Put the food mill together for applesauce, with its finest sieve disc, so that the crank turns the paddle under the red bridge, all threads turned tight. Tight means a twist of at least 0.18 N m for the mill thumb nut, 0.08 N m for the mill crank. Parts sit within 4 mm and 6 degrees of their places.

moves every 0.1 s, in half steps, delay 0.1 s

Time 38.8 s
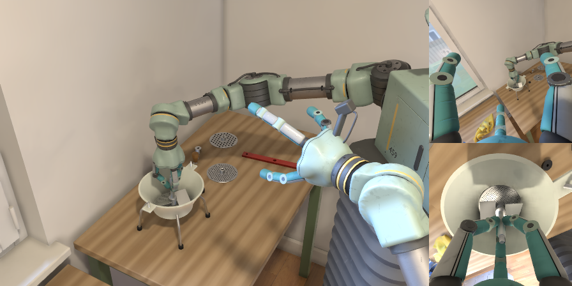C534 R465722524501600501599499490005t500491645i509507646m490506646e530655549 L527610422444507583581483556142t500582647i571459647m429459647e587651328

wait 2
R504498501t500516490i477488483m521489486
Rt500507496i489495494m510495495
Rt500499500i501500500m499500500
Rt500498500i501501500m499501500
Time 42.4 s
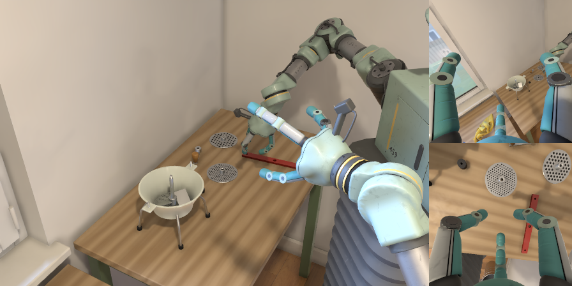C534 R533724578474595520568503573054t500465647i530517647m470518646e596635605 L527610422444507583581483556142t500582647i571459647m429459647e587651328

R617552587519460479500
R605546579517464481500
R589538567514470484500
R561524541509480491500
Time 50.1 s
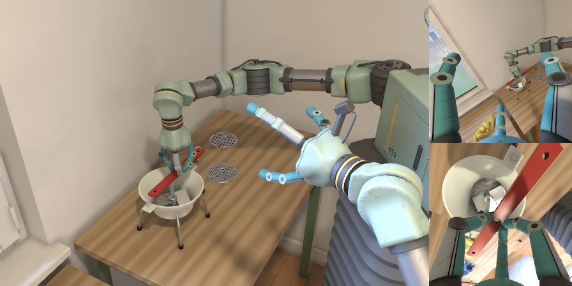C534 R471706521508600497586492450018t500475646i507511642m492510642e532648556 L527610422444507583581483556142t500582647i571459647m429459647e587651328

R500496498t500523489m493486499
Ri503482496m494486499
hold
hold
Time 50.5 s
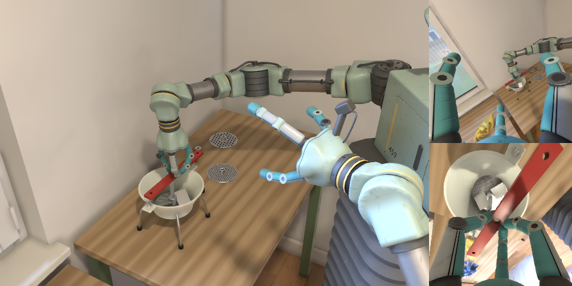C534 R470706520508600497585492448018t500475646i507511642m492510642e530648553 L527610422444507583581483556142t500582647i571459647m429459647e587651328

hold
hold
Ri502483495m498486496
hold
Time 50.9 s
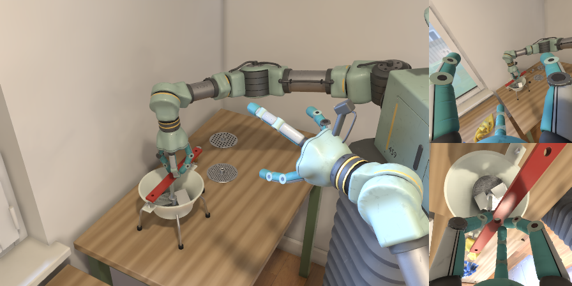C534 R470706520508600497585492449019t500476646i508511643m489511644e530648553 L527610422444507583581483556142t500582647i571459647m429459647e587651328

hold
hold
R497498505t500524488i501482495m500485496
R489500508498498500500
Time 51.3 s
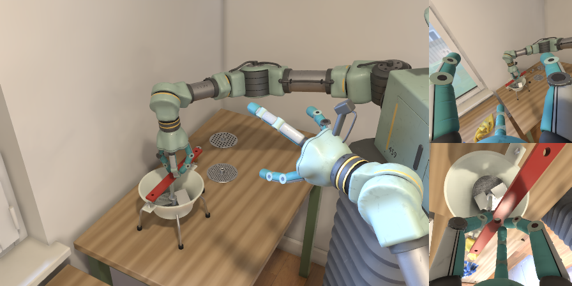C534 R470706521508600497585492449020t500476646i508511643m488511643e530648553 L527610422444507583581483556142t500582647i571459647m429459647e587651328

R483502511496496501500
R482504513496494501500
R485506510496496503500
R491508507
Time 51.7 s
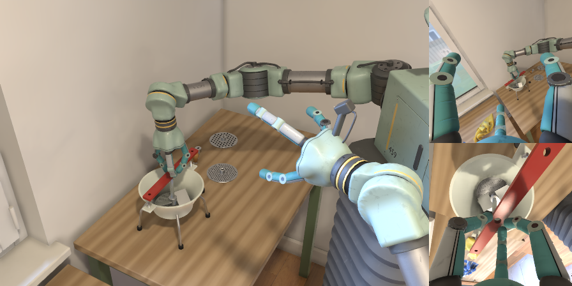C534 R467707522508600495586491451020t500476646i508511643m488511643e529648551 L527610422444507583581483556142t500582647i571459647m429459647e587651328

hold
hold
R504498499500500500500
hold
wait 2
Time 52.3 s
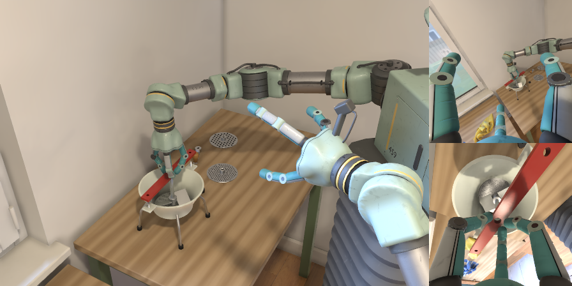C534 R466708523507600495587491451020t500476646i508511643m488511643e529649550 L527610422444507583581483556142t500582647i571459647m429459647e587651328

hold
hold
R504494501
Ri502482495m501484495
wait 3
R504500499
R504506499
R504510499
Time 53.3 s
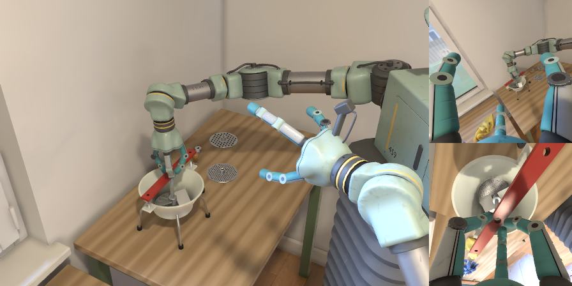C534 R466708523507600495587491451020t500476646i508511643m489511643e529649550 L527610422444507583581483556142t500582647i571459647m429459647e587651328

R504510501
R504510501
R504510501
R504510499
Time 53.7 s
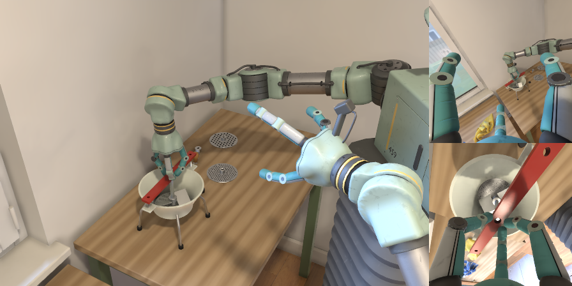C534 R466711523507600495587491451020t500476646i508511643m489511643e529650550 L527610422444507583581483556142t500582647i571459647m429459647e587651328

R504510499
R502510500
R502510500
R502510500
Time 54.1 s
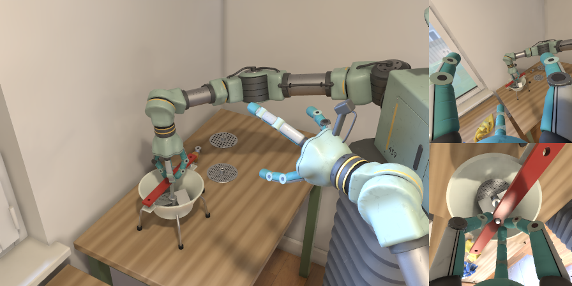C534 R466713523507600495587491451019t500476646i508511643m489511643e529651550 L527610422444507583581483556142t500582647i571459647m429459647e587651328

R504510501
R504496501
hold
hold
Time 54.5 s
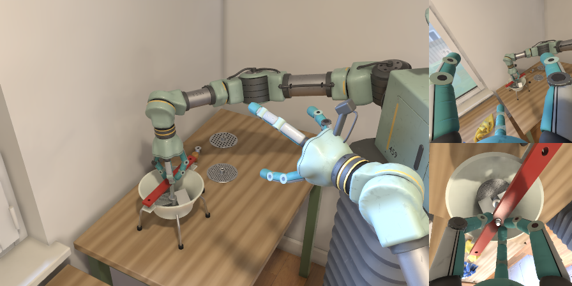C534 R466714523507600494587491451019t500476646i508511643m489511643e529652549 L527610422444507583581483556142t500582647i571459647m429459647e587651328

hold
hold
hold
R504482501t500524488m502483495
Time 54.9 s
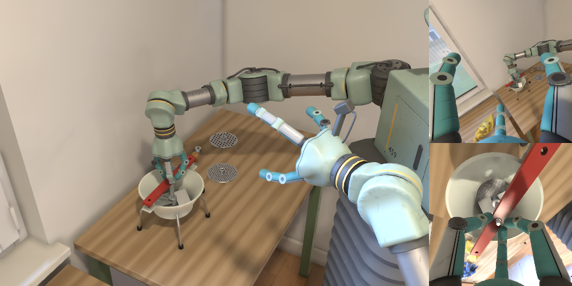C534 R466714523507600494587491451019t500476646i509511643m489511643e529652549 L527610422444507583581483556142t500582647i571459647m429459647e587651328

R504468499
R508456497
R515456494
R523466490
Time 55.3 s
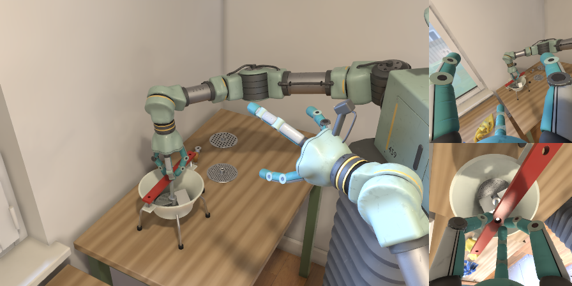C534 R467709523507600495587491451019t500476646i509511643m489511644e529650550 L527610422444507583581483556142t500582647i571459647m429459647e587651328

R526476488
R521488491
hold
R506496497t499523489
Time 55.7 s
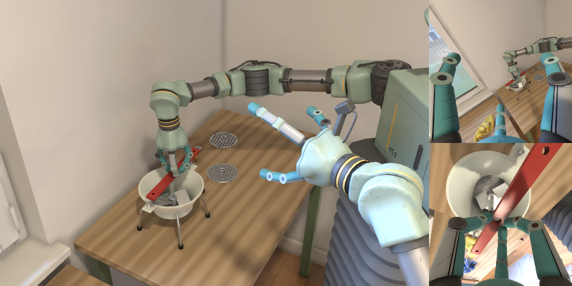C534 R470706521507600495587491451019t500476646i509511643m489511644e530648554 L527610422444507583581483556142t500582647i571459647m429459647e587651328

hold
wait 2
Ri502483496m501484494
hold
hold
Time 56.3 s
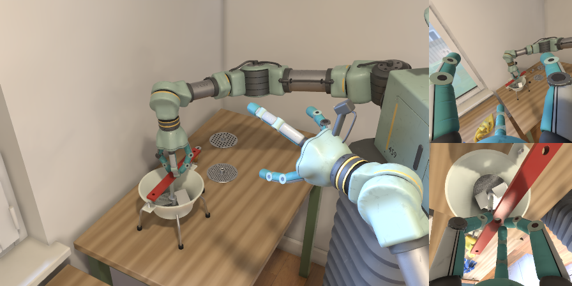C534 R470706521507600495587491451019t500476646i509511643m489511644e530648554 L527610422444507583581483556142t500582647i571459647m429459647e587651328

hold
hold
R497498505498500498500i502482495m502483494
R491500507495502497500
R483502511495504495500
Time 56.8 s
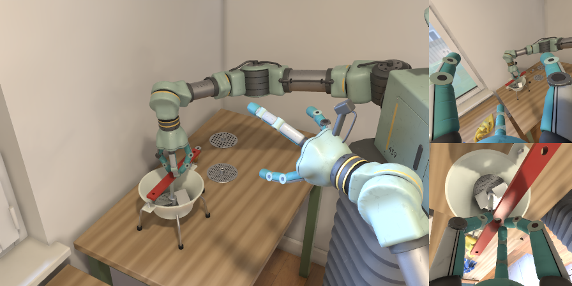C534 R470706521507600494587491451019t500476646i509511643m489511643e530648553 L527610422444507583581483556142t500582647i571459647m429459647e587651328

R482502513493504493500
R485504510495504495500
R493506507
hold
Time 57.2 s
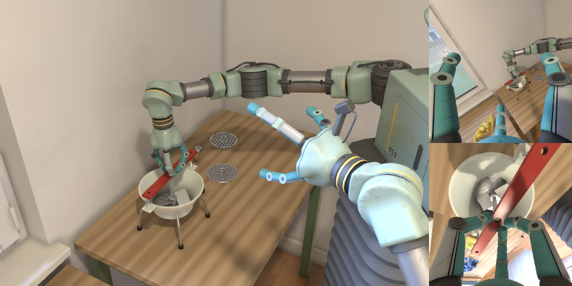C534 R466707523511599490585486450019t500476646i509511643m489511643e528647549 L527610422444507583581483556142t500582647i571459647m429459647e587651328

hold
hold
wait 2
R504498499
R504502499
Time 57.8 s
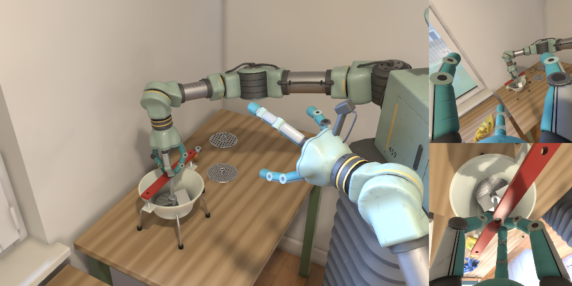C534 R466708523511599490585485449019t500476646i509511643m489511643e528648548 L527610422444507583581483556142t500582647i571459647m429459647e587651328

R504506499
R504508499
R504510501
R504510501
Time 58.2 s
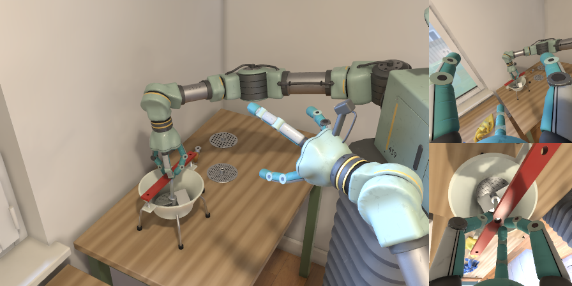C534 R466709523511599490585485449019t500476646i509511643m489511643e528648548 L527610422444507583581483556142t500582647i571459647m429459647e587651328

R504510501
R504508499
R504510499
R504510499
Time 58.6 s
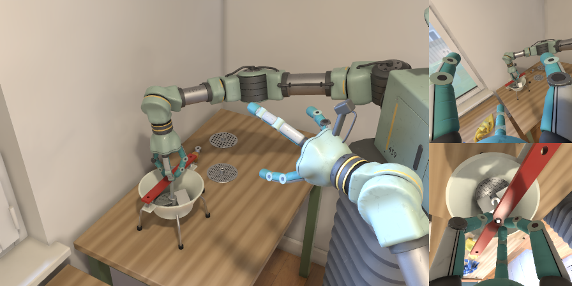C534 R466712523511599490585485449019t500476646i509511643m489511643e528650547 L527610422444507583581483556142t500582647i571459647m429459647e587651328

R504510501
R504510501
R504510501
R504510499
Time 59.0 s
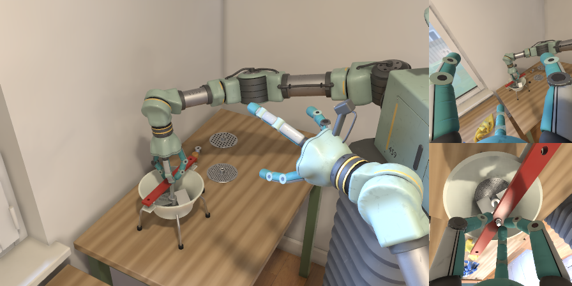C534 R466714523511599490585485449019t500476646i509511643m489511643e528651547 L527610422444507583581483556142t500582647i571459647m429459647e587651328

R502510500
R502510500
R504510499
R504508499
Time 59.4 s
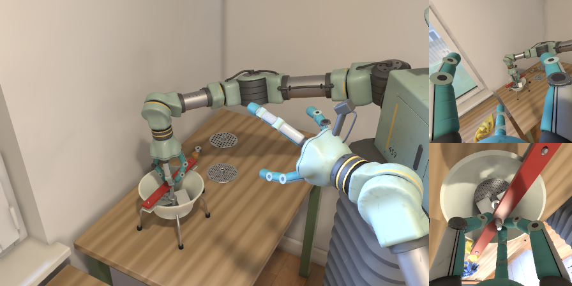C534 R466717523511599490585485449019t500476646i509511643m489511643e528652546 L527610422444507583581483556142t500582647i571459647m429459647e587651328

R504510501
R504510501
R504510501
hold
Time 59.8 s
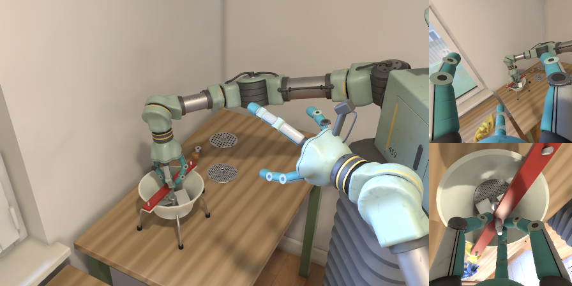C534 R466719523511599490585485449019t500476646i509511643m489511643e528653545 L527610422444507583581483556142t500582647i571459647m429459647e587651328

R504496501
R504496501t499524488m503483494
hold
hold
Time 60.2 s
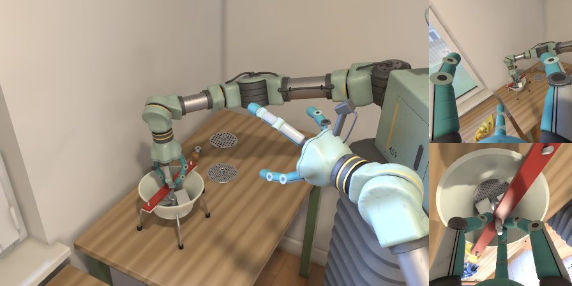C534 R466719523511599490585485449019t500476646i509511643m489511643e528653545 L527610422444507583581483556142t500582647i571459647m429459647e587651328

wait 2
Rt499522490i499486496m505487494
Rt500510496i499496498m502495498
Rt500499500i501500500m499500500
Rt500498500i502500500m498500500
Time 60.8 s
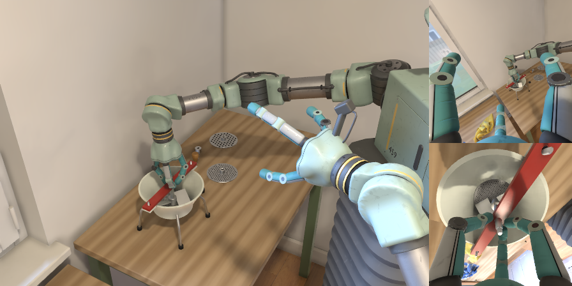C534 R466719523511599490585485449020t500476646i509511643m489512643e528653546 L527610422444507583581483556142t500582647i571459647m429459647e587651328

Rt500497500i503501500m497501500
Rt500496500i504502500m496502500
Rt500494501i511504502m491503502
Rt500496501i512503503m489503503
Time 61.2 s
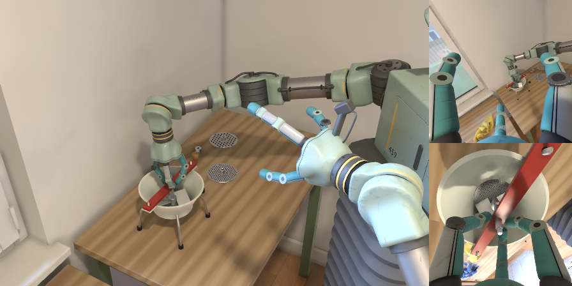C534 R466719523511599490585485449026t500473646i511513643m487513643e528653546 L527610422444507583581483556142t500582647i571459647m429459647e587651328

Rt500499501i511502503m490502503
Ri507501502
Ri504500501m496500501
Ri503500500
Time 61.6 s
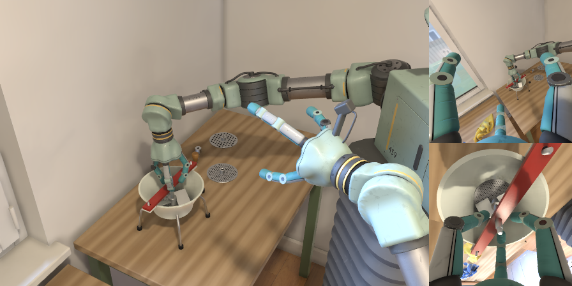C534 R466719523511599490585485449042t500469647i524515646m476516646e528653546 L527610422444507583581483556142t500582647i571459647m429459647e587651328

R504496499t500499500i502500500
R504466499
R506426501
R517408516501496506500
R534418535506490515500
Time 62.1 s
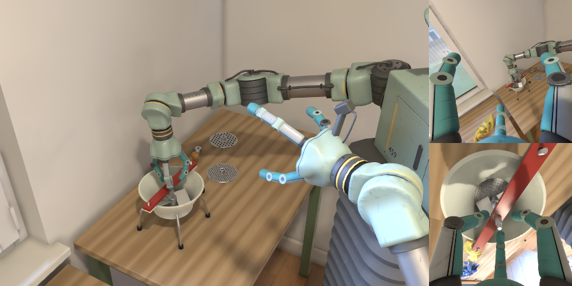C534 R466714523511599490585485449045t500469647i527515646m474515647e528651547 L527610422444507583581483556142t500582647i571459647m429459647e587651328

R549436553510484523500
R561452567513478530500
R574466584516474536500
R584480596521470541500
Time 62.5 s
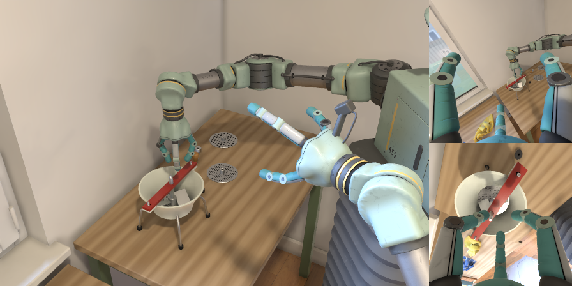C534 R472702531500600496590498456045t500469647i527515646m474515647e536646564 L527610422444507583581483556142t500582647i571459647m429459647e587651328

R593502605525466543500
R593528603527466540500
R578574583523472531500
R556612558517480518500
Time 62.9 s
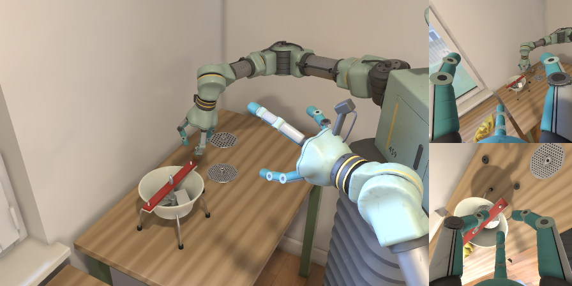C534 R485702549475597507593526475046t500469647i527515646m474515647e557646587 L527610422444507583581483556142t500582647i571459647m429459647e587651328

R536642535511488506500
R522648523506492501500
R517634516504494501500
R514606514
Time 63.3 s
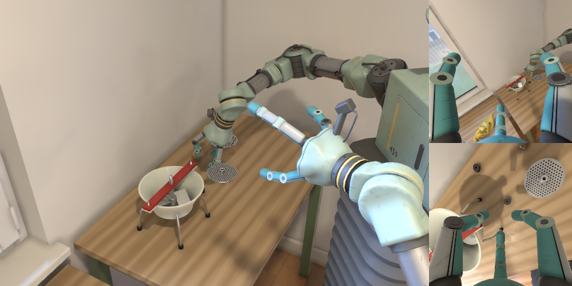C534 R492723557467594512593535486046t500469647i527515646m474515647e567653592 L527610422444507583581483556142t500582647i571459647m429459647e587651328

R511562508
R509528503
R504504501500500500500
hold
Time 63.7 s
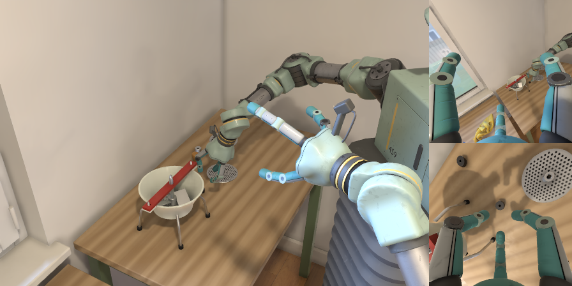C534 R494738559466593512593535488046t500469647i527515646m474515647e568659591 L527610422444507583581483556142t500582647i571459647m429459647e587651328

hold
hold
hold
hold
hold
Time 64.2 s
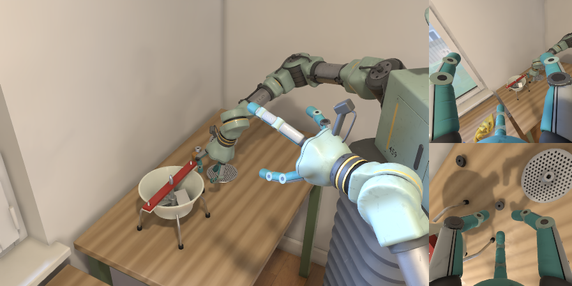C534 R494738559466593512593535488046t500469647i527515646m474515647e568659591 L527610422444507583581483556142t500582647i571459647m429459647e587651328

R489516506488498486500
R474536512474496474500
R462552518466496465500
R460558516464496463500
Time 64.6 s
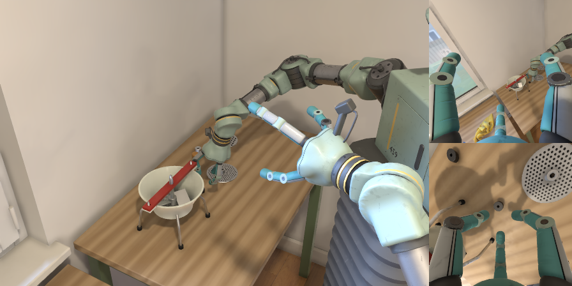C534 R492742560476597504596525487046t500469647i527515646m474515647e566660589 L527610422444507583581483556142t500582647i571459647m429459647e587651328

R465556512473498468500
R478552503488498476500
R490548498503500483500
R497540496511500490500
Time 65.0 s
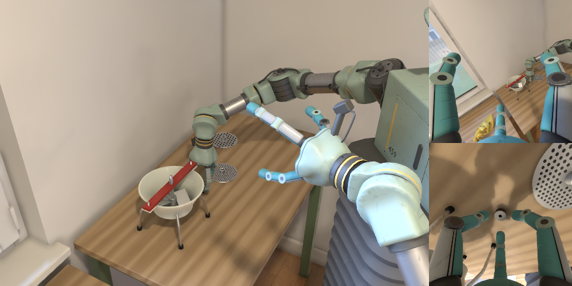C534 R486752562494599490599505486046t500469647i527515646m474515647e556666580 L527610422444507583581483556142t500582647i571459647m429459647e587651328

R501528496511500494500
R502514498508500497500
hold
hold
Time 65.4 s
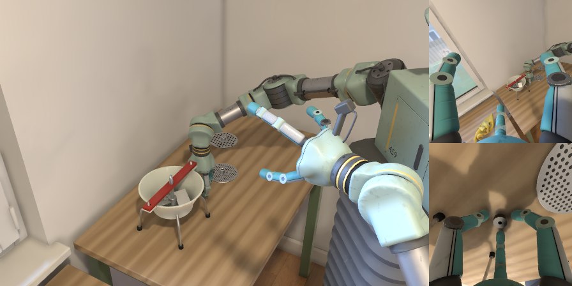C534 R486757561498600495599501486046t500469647i527515646m474515647e552669574 L527610422444507583581483556142t500582647i571459647m429459647e587651328

R502498502
hold
Rt500505500i497498501m504498500
R502496500t500506500m505497500
Rt500506500i496498500m505497500
Rt500506500i495497500m505497500
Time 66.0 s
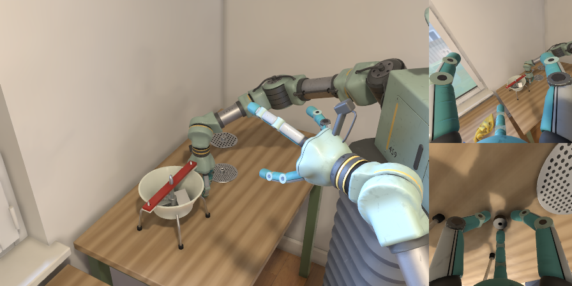C534 R486757562498600496599501486040t500473647i525514647m476514647e551669573 L527610422444507583581483556142t500582647i571459647m429459647e587651328

Rt500506500i495497500m505497500
Rt500506500i495497500m505497500
R502496500t500506500i495497500m505497500
Rt500506500i495497500m505497500
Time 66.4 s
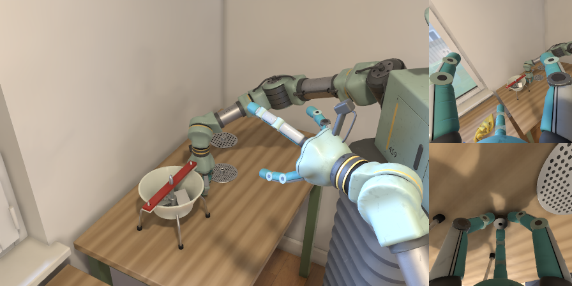C534 R486757562498600496599501486026t500480647i520511647m482510647e551669573 L527610422444507583581483556142t500582647i571459647m429459647e587651328

Rt500502499i498499499m502499499
Rt500506497i492495496m508495496
Rt500512494i485492492m515491491
Rt500515492i481489489m519488488
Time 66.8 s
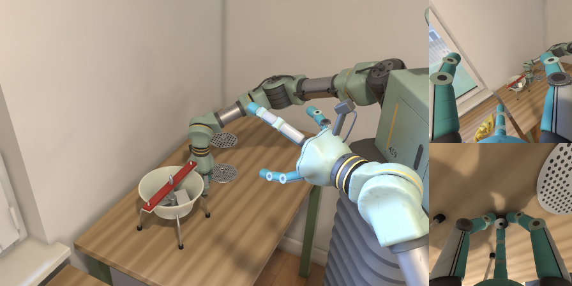C534 R486757562498600496599501486022t500482647i518510647m484510647e551669573 L527610422444507583581483556142t500582647i571459647m429459647e587651328

Rm518489489
Ri482490490
hold
R505486503496500503500
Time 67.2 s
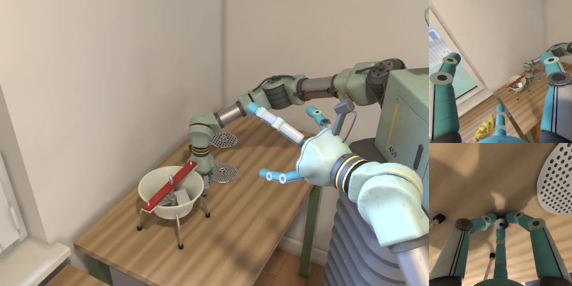C534 R486757562498600496599501486020t500483646i517510647m485510646e551669573 L527610422444507583581483556142t500582647i571459647m429459647e587651328

R507468509489500508500
R513440518483486511500
R518416524486466512500
R520398527492440513500
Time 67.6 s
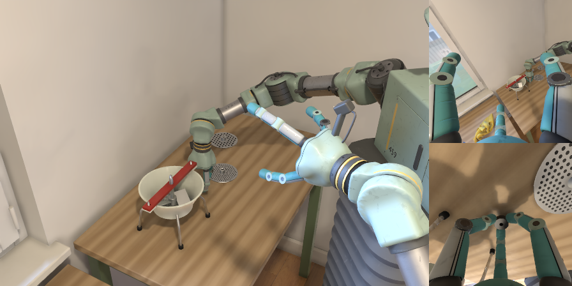C534 R486753563495599491599504488020t500483646i517510647m485510646e554667578 L527610422444507583581483556142t500582647i571459647m429459647e587651328

R520388527500422514500
R513380516506410511500
R506372499513406504500
R495368481518404499500
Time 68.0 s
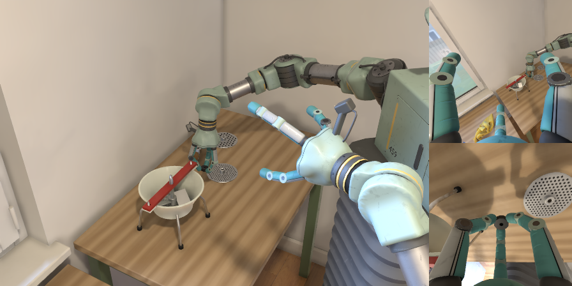C534 R489735567492599486595512528020t500483646i517510647m485510646e561656587 L527610423444507583581483556142t500582647i571459647m429459647e587651328

R484366464519406495500
R479382457519406493500
R478408451515406494500
R478440453509404494500
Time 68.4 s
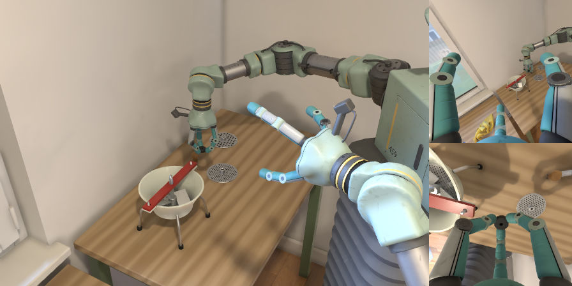C534 R487714563499600494566505575020t500483646i517510647m485510646e555645586 L527610422444507583581483556142t500582647i571459647m429459647e587651328

R479466455505402495500
R479486459501402496500
R482496460499404496500
R482502462500410498500
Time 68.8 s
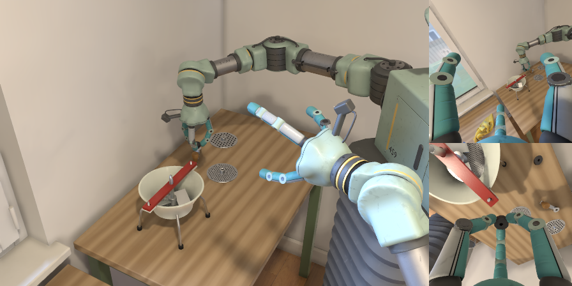C534 R483706556504600500515500599020t500483646i517510647m485510646e548640580 L527610422444507583581483556142t500582647i571459647m429459647e587651328

R485502466498422498500
R490502475500444498500
R496498486500468500500
hold
